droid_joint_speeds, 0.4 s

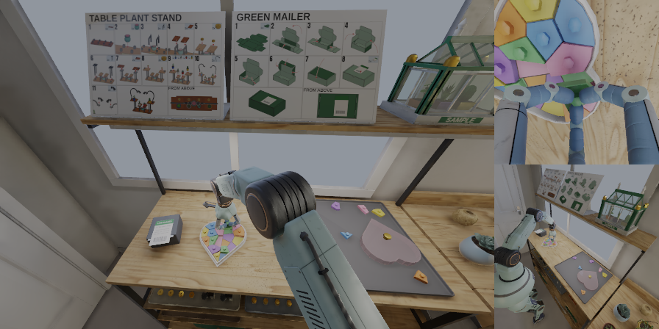R joints -33 51 74 -4 52 74, 513 335 49, 0 -1 -100, 78 -63 0, 9, tips 0 -12 131, 11 6 132, -11 6 131. Torso joints 313. Base. Camera 57 216 722, 81 5 -58, 6 -100 0

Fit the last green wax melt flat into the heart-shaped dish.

[0.00, 0.02, -0.01, 0.00, 0.00, 0.02, 1.00, 0.000, 0.000, 0.000, 0.000, 0.000, 0.000, 0.000, 0.000, 0.000, 0.000, 0.000, 0.000, 0.000]
